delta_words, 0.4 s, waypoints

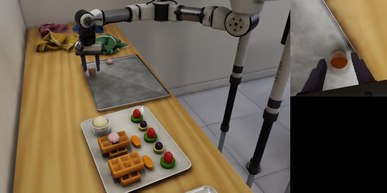R -251 535 1057, 0 100 0, -100 0 -1, 47. Base. Camera 583, -1 55 84, 100 2 0

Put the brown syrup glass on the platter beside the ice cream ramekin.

R down 11 tipaway 0 close 4 B500500500
